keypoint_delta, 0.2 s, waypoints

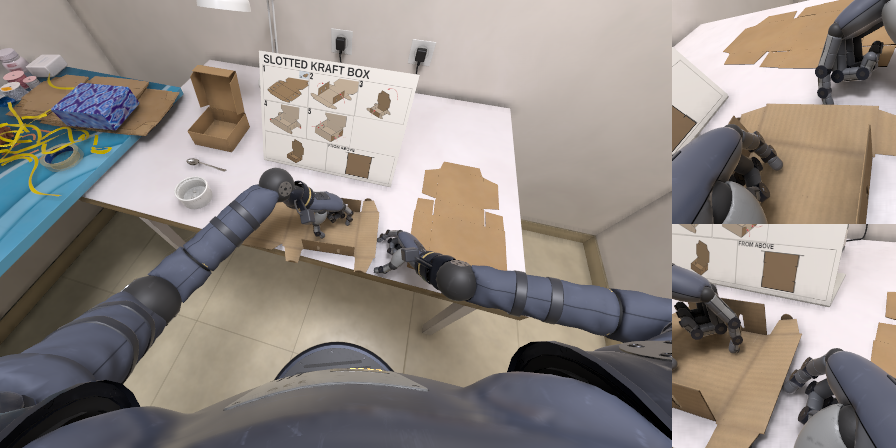R 112 616 291, -60 80 9, 16 1 99, 48, tips 16 4 124, 15 90 125, 7 44 74, -10 40 66, -22 39 59. L -4 617 365, 12 97 -20, -86 0 -51, 41, tips 14 -10 120, 15 -88 122, 7 -43 74, -10 -41 66, -21 -39 60. Base. Head -5 58. Camera 1345, 0 85 53, 100 0 0

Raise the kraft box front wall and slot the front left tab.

R495500502500501496502501505t500500500i500500500m500500500r500500500l500500500 L498511499501500500493501496t496500500i500507500m500500500r500500500l500500500 B500500500 E500500
